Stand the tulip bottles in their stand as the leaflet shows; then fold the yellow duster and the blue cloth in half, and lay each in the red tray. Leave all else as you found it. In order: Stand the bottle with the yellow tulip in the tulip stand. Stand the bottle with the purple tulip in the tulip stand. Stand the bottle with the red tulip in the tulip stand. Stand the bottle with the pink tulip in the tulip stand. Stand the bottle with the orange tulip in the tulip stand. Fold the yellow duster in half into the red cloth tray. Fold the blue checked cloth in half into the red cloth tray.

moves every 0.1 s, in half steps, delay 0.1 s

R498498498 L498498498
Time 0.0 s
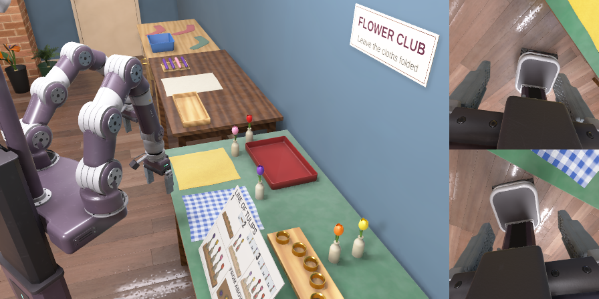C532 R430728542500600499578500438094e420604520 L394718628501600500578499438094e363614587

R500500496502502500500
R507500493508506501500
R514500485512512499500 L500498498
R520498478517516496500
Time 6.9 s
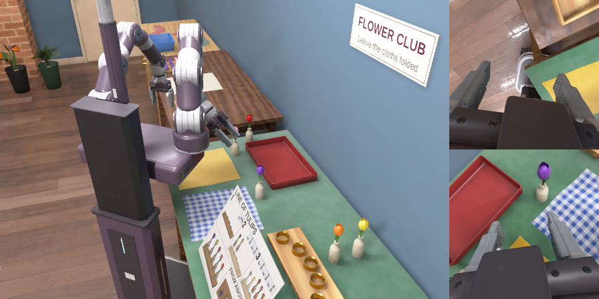C532 R505716597564571469457500410066e469606606 L414718701501600500592499461094e396614654

R578508421500522498500
R578510421500522498500
R578510423500524498500
R576512423498524498500
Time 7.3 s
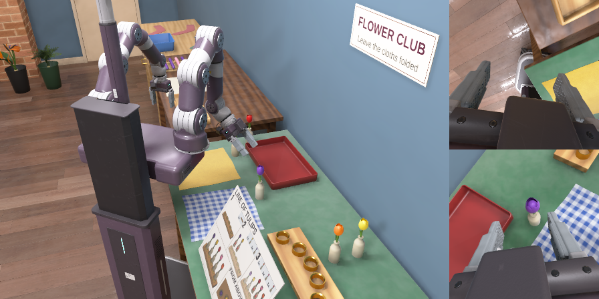C532 R522718581557571459442500418066e488608600 L415718702501600500592499461094e396614654

R576516425498522498500
R578518425498522498500
R578520425498522496500
R576522427498520496500
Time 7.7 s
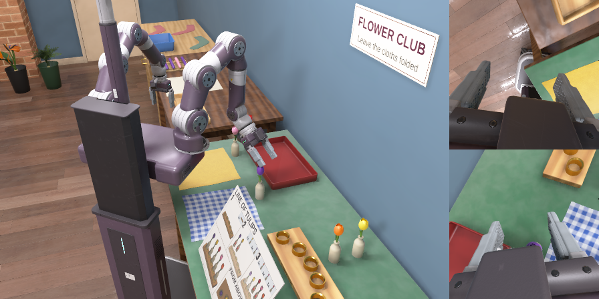C532 R539722565550570449429499430066e506614589 L415718701501600500592499461094e396614654

R576522427500520498500
R576524427500518498500
R573526429498516498500
R573528429498516498500
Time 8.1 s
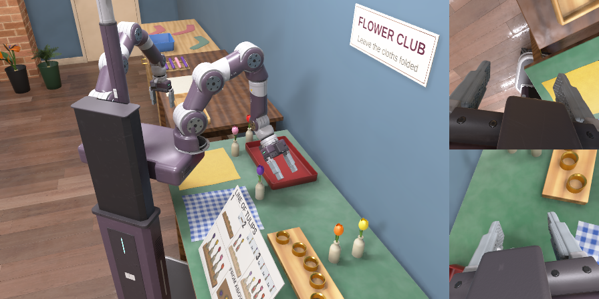C532 R555728550542570442419499441066e519621578 L415718701501600500592499461094e396614654

R573528429498516498500
R573530429498514498500
R571530429500512498500
R570530427500510498500
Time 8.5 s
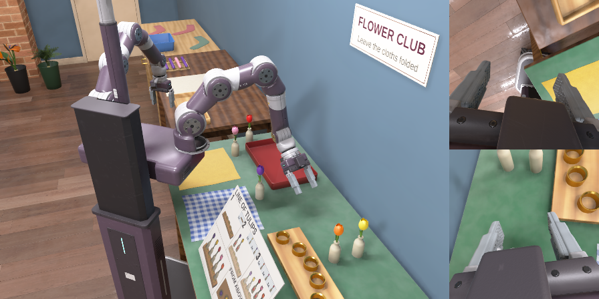C532 R571736535535569437413499451066e529631567 L415718701501600500592499461094e396614654

R572530427498510498500
R572530427498508498500
R570530427500506496500
R566530426500506496500
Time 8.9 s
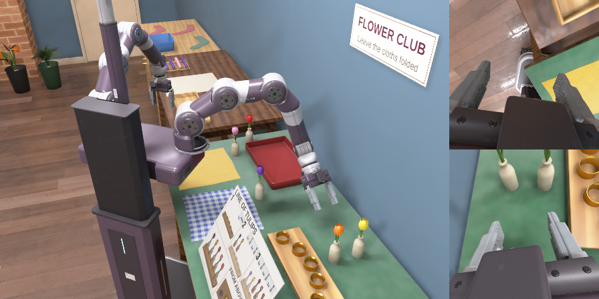C532 R587743519530569434410499457066e536644557 L415718701500600500592499461094e396614654

R557528431
R548524442500502498500
R534516457
R521510472498500498500
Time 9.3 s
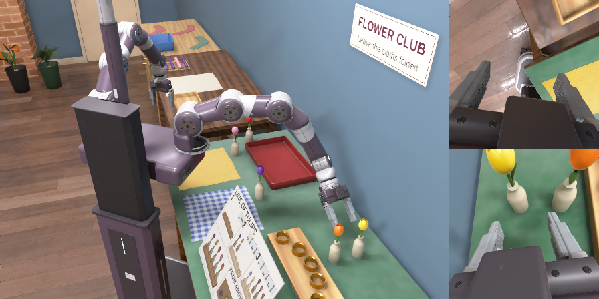C532 R598750505528569433408499461066e539656549 L415718701500600500592499461094e396614654

R509504487
hold
hold
hold
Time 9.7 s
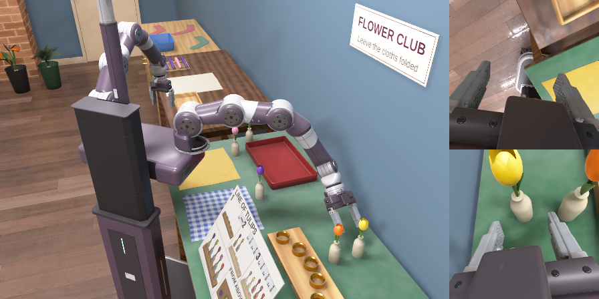C532 R600751503529568433408499461066e539658549 L415718701500600500592499461094e396614654

hold
R498496500
hold
hold
R496498500
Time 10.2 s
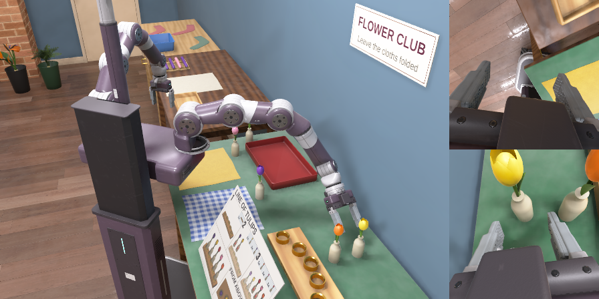C532 R600751503529568433408500460066e539658549 L415718701500600500592499461094e396614654

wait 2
R503504488
R508514479
R511524469
R516528461
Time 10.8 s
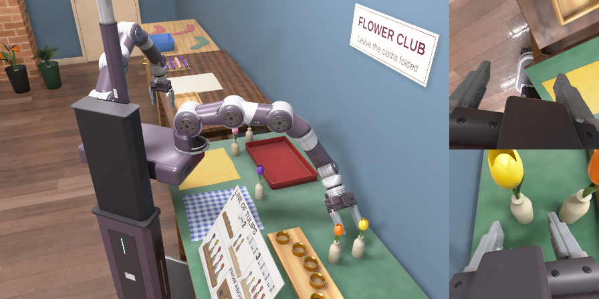C532 R602753500529568433408499461066e540663546 L415718701501600500592499461094e396614654

R518530460
R518528462
R515522467
R510516477
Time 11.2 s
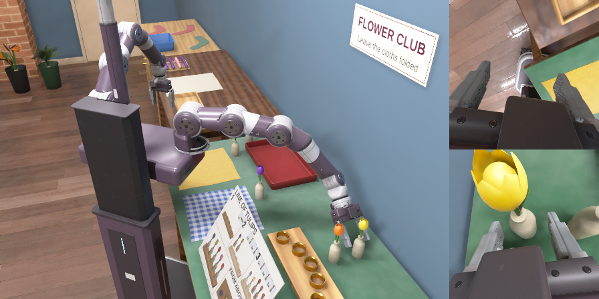C532 R605759493528568433408499461066e539672543 L415718701500600500592499461094e396614654

R505506488
R500500496
hold
R496498500500500500460
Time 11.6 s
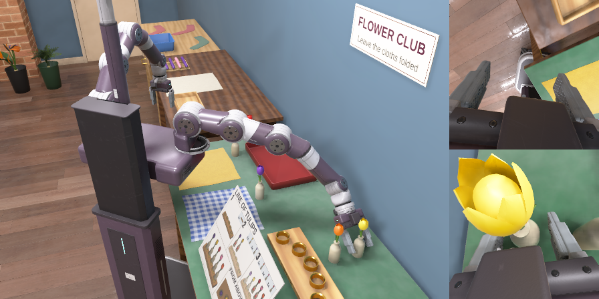C532 R607762490529568433408500460066e538678541 L415718701500600500592499461094e396614654

R496498498500500500460
R498498498500500500472
hold
R498494500
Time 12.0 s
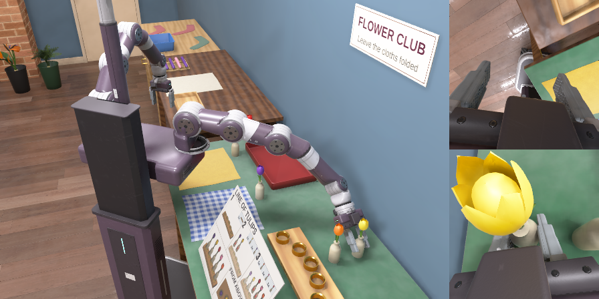C532 R607762489528568433408499461037e538678541 L415718701500600500592499461094e396614654

R498484500
R496468502
R486452517500498500500
R475440534500496500500
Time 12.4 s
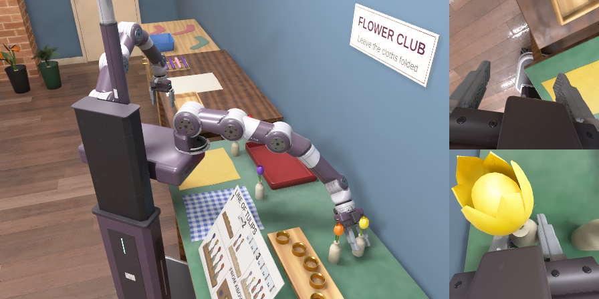C532 R607758490529568433408500460037e539670542 L415718701500600500592500461094e396614654

R457438548500494500500
R440440554502492500500
R425446549502490502500
R416452540500490502500
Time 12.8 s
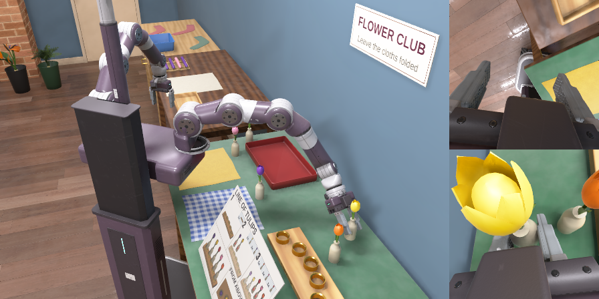C532 R598745501534568435411501454037e536647546 L415718701500600500592500461094e396614654

R407458525500490502500
R402466512500488502500
R400476496500488500500
R399486482500490500500
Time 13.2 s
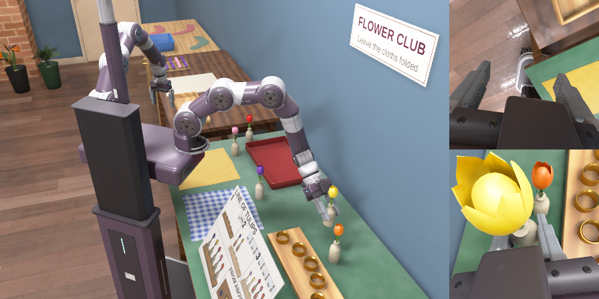C532 R578737506540568438416500446037e528632546 L415718701500600500592499461094e396614654

R400502470500490502500
R405514462500492502500
R423524462500494500500
R441532466
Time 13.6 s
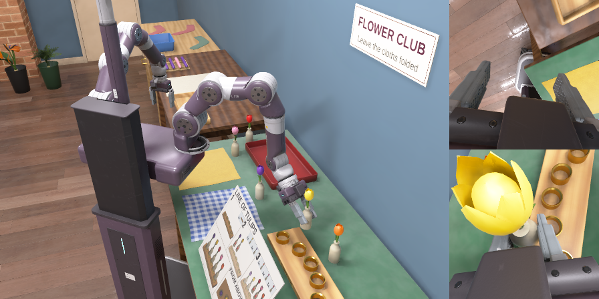C532 R558738499543568442420500440037e521631536 L415718701500600500592499461094e396614654

R465530472
R482524482
R493512491
hold
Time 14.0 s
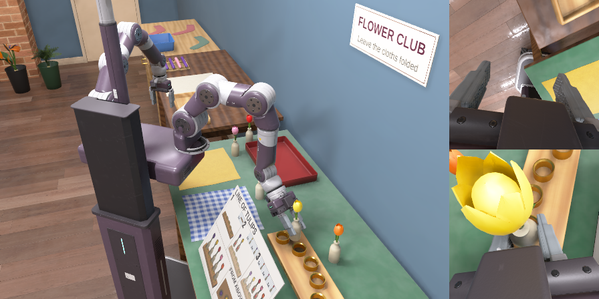C532 R552744494544568442420500439037e520636531 L415718701500600500592499461094e396614654

hold
R503500492
R510506481
R514510477
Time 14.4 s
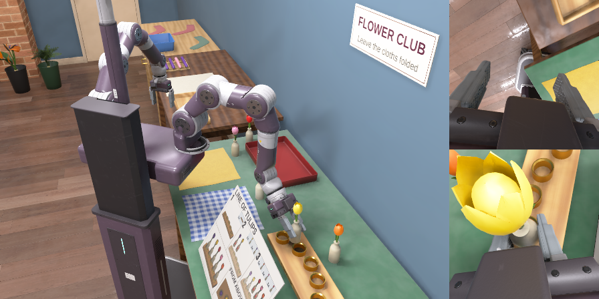C532 R553746492544568442420500440037e520637530 L415718701501600500592499461094e396614654

R514512479
R509514487
R501518494
R496522498
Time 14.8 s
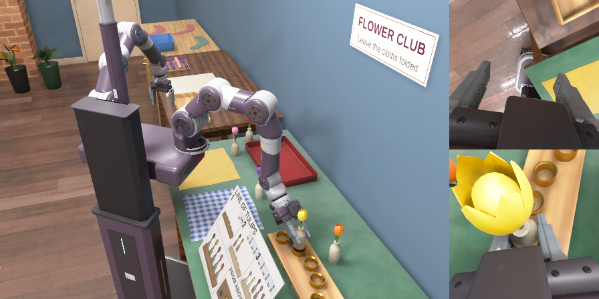C532 R556750489544568442420500440037e521641528 L415718701500600500592499461094e396614654

R498522500
R498520500
R498520500500498500519
hold
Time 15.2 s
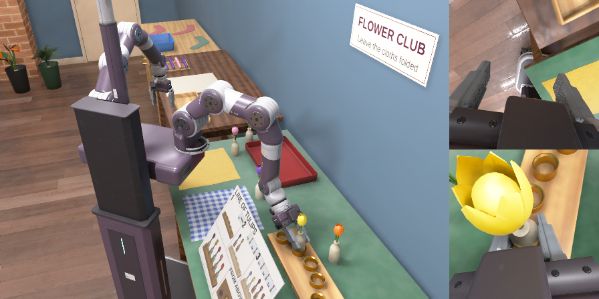C532 R556755489544568442421500439038e523646527 L415718701500600500592499461094e396614654

hold
hold
R498498500
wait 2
R489490509
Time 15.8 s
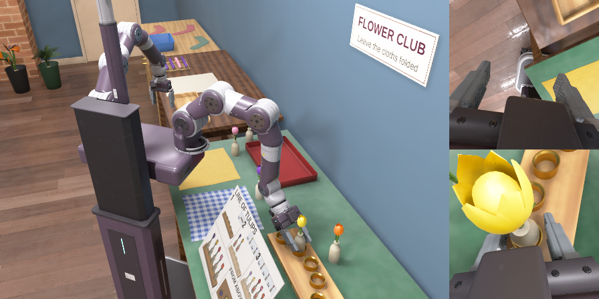C532 R556755489544568442421500439056e523647527 L415718701500600500592500461094e396614654

R480480522
R470468537
R461460550
R453452564
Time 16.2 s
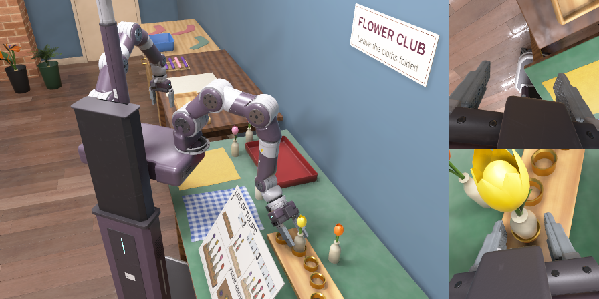C532 R551750495545568442421500439056e521640532 L415718701500600500592500461094e396614654

R451448571500502500500
R454448578
R458450582500502500510e500454580 Le498500500
R461450589
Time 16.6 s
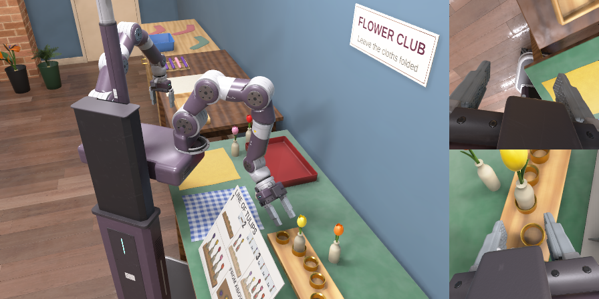C532 R541739511544568442420500439058e520629546 L415718701500600500592500461094e396614654

R467452589500502500500
R471454592
R475456594
R476460598
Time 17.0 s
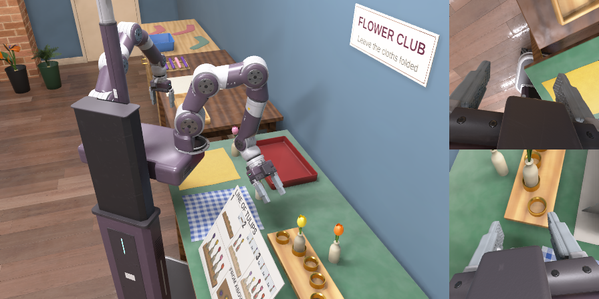C532 R535729531544568441420500440066e515619569 L415718701500600500592500461094e396614654

R480464599
R482470601
R484476603
R480488603
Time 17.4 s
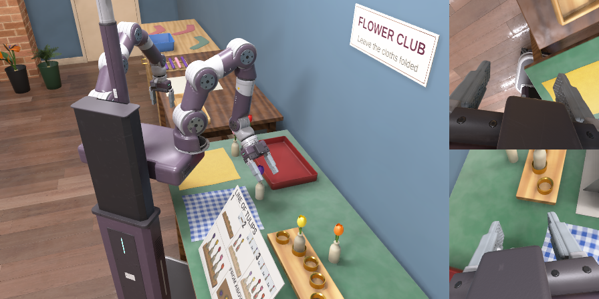C532 R531721552544567441420500440066e504612589 L415718701500600500592500461094e396614654

R476502602
R470518600502498502500
R466532595
R461550585
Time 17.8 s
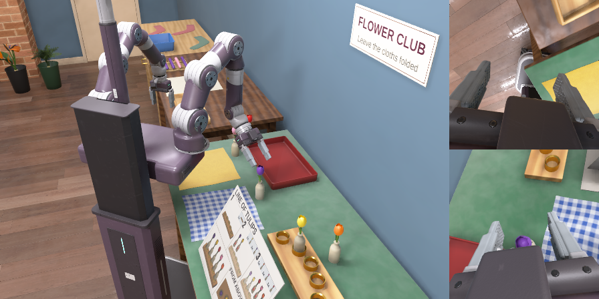C532 R526722571544567441420500440066e497614602 L415718701500600500592500461094e396614654

R461566572
R465582551
R473592527
R492586499
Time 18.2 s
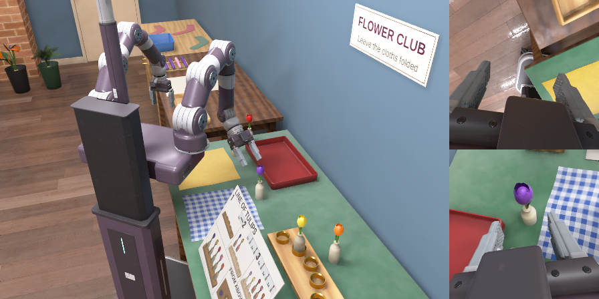C532 R518738587544567441420499440066e491632621 L415718702501600500592499461094e396614654

R508572477
R515548471504498500500
R514526477
R507512489
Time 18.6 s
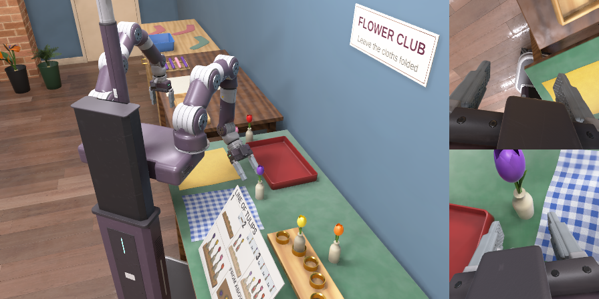C532 R520751583544568441420500440066e496643621 L415718701501600500592499461094e396614654

hold
hold
hold
hold
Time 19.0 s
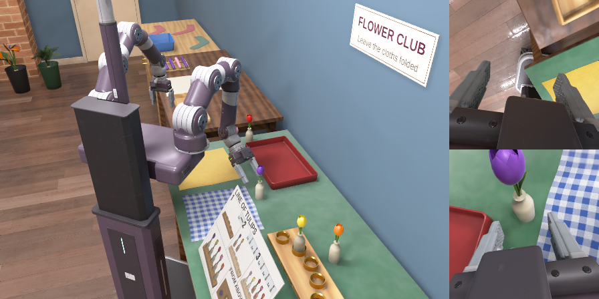C532 R520752583544568442421500439066e497643621 L415718701501600500592499461094e396614654

hold
R500498496
R500500496
R500500498
hold
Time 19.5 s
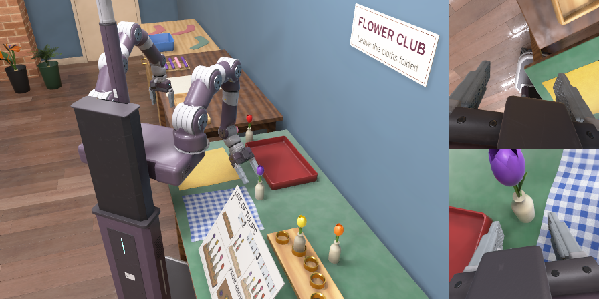C532 R520752582544568442421500439066e497644621 L415718701501600500592499461094e396614654

hold
hold
R505504490
R512512481
R519518474
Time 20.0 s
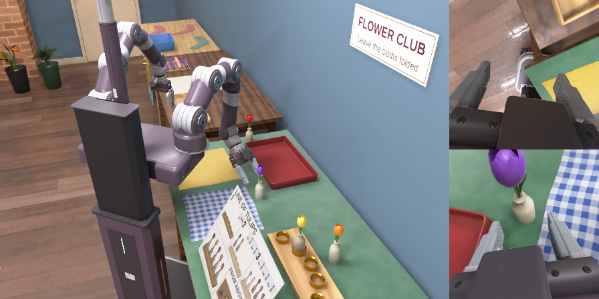C532 R522753581544568442420500439066e499645620 L415718702501600500592499461094e396614654

R523522468
R526524464
R523524466
R519518474
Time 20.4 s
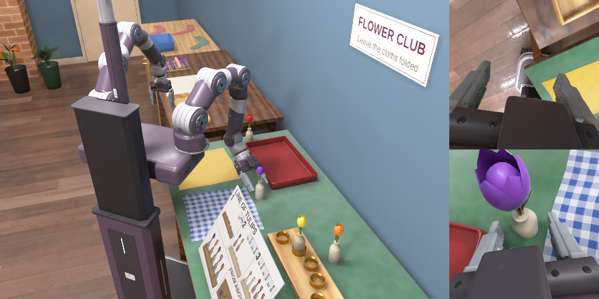C532 R527759574544568442420500440066e507651615 L415718701501600500592499461094e396614654

R512512481
R505506488
hold
hold
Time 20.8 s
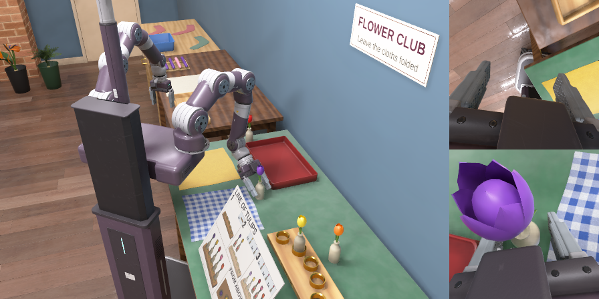C532 R529761571544568442420500439066e510653613 L415718701501600500592499461094e396614654

R498498500500500500460
R500498498500500500460
R500498498500500500475
hold
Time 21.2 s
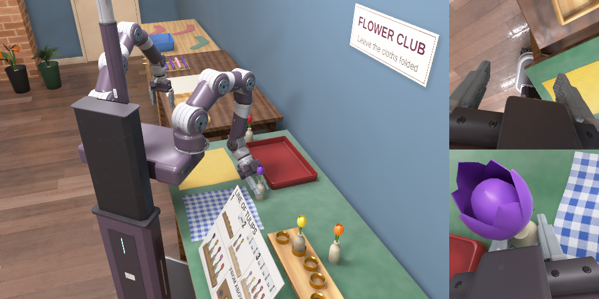C532 R529761571544568442420500439037e510653612 L415718701501600500592499461094e396614654

R498496498
R498482498
R499466492
R503456470
R506450442
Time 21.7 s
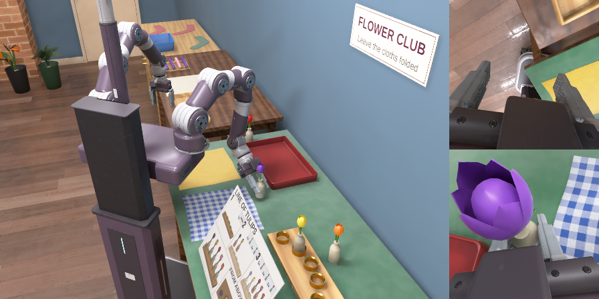C532 R529756570544569442421500439037e510647610 L415718702501600500592499461094e396614654

R510448419
R513450405
R514454397
R512458395
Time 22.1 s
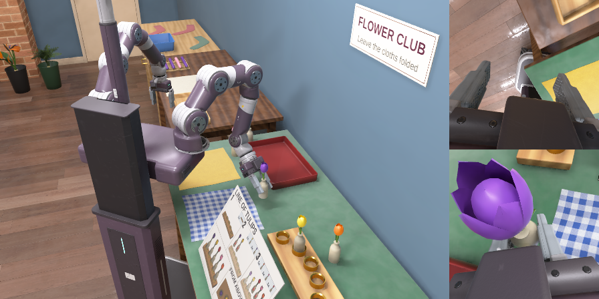C532 R532746553544569443421500439037e519637590 L415718701501600500592499461094e396614654

R512466395
R515474393
R515484389496500498500
R517496391
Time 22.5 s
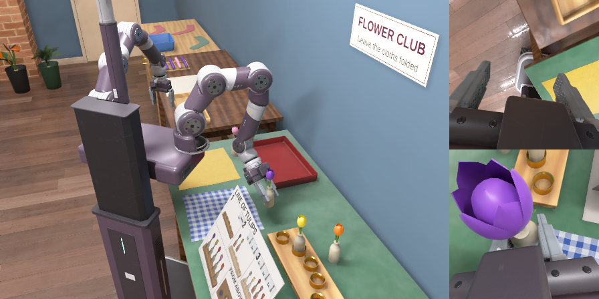C532 R535740530544569443421500439037e523632561 L415718701501600500592499461094e396614654

R518508403
R516516419
R513518445
R509518469
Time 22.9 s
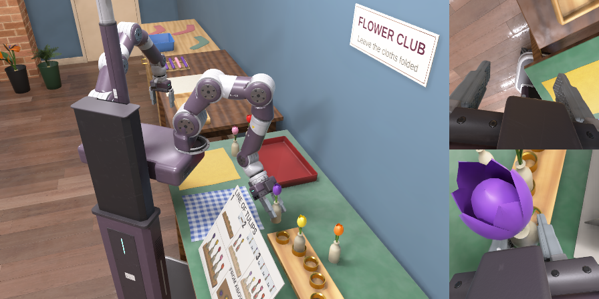C532 R539743511544568442421500439037e522635542 L415718701501600500592499461094e396614654

R505510486
hold
hold
hold
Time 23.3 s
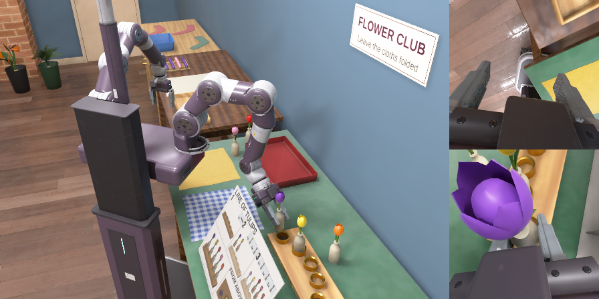C532 R540745509544568442421500439037e522637540 L415718701500600500592499461094e396614654

hold
hold
R496498500
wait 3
R505500490
R512504481
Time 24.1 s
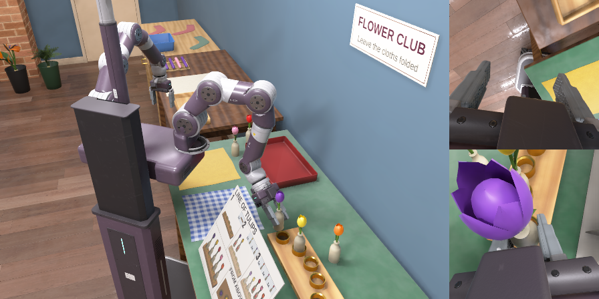C532 R541745508544568442421500439037e522637539 L415718701500600500592499461094e396614654

R514508477
R512510477
R508514485
R501520492
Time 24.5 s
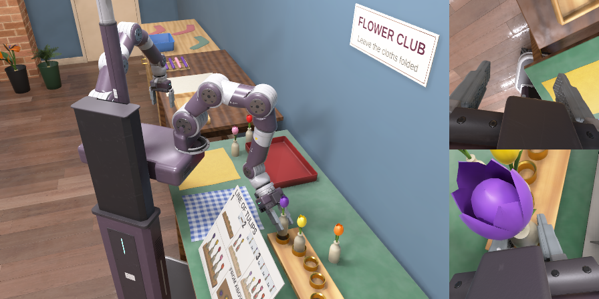C532 R544748504544568442421500439037e522639536 L415718701500600500592499461094e396614654

R498522498
R498522500
R498520502
R498520498500500500519
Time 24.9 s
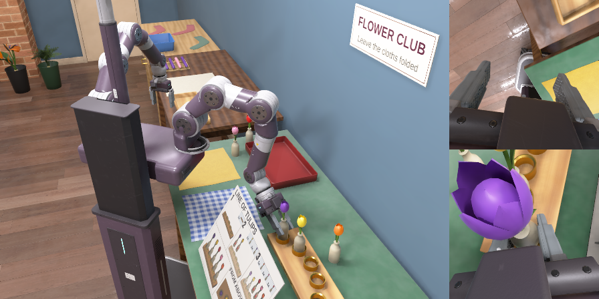C532 R544753504544568442421500439037e524645535 L415718701501600500592499461094e396614654

R498510500
R498502500
hold
hold
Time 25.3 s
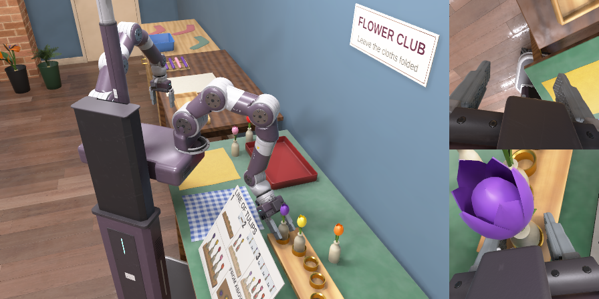C532 R544755504544568442421500439056e524647535 L415718701500600500592499461094e396614654

hold
R489488509
R480478522
R468466539
R460458554
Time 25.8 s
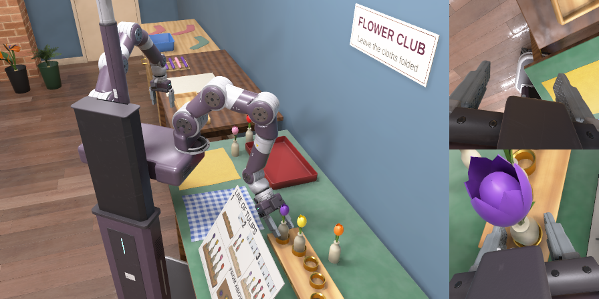C532 R541752507544568442421500439056e524643539 L415718701500600500592500461094e396614654

R462454575500496500500
R471454590500494500500
R478456598500492500500e498464618 Le500500498
R482460603500490500510
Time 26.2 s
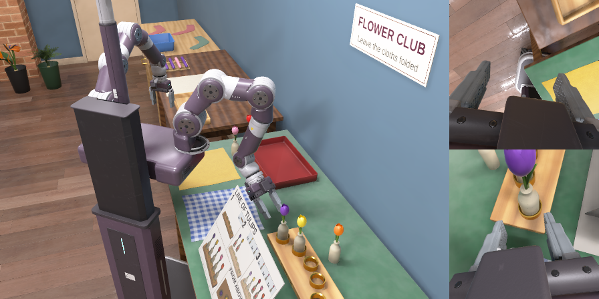C532 R534742524546568443423500437056e523634560 L415718701500600500592500461094e396614654

R486462603500488500500
R486462605500486500500
R485464607500484500500
R485466607502484500500
